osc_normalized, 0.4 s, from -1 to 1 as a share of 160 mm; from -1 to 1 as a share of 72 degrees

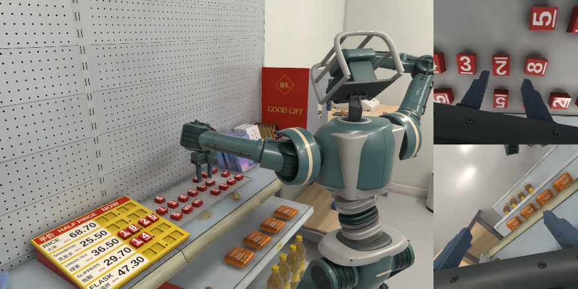R 347 -231 1262, 0 0 -100, 0 100 0, 110. L 502 350 987, 1 2 -100, 34 -94 -2, 50. Base. Camera -777 798 1561, 89 -35 -30, -38 -92 -4

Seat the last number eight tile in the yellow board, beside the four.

[0.000, 0.000, 0.000, 0.000, 0.000, 0.000, -1.00, 0.195, -0.200, -0.039, -0.015, 0.018, 0.073, 0.10, 0.000, 0.000, 0.000]
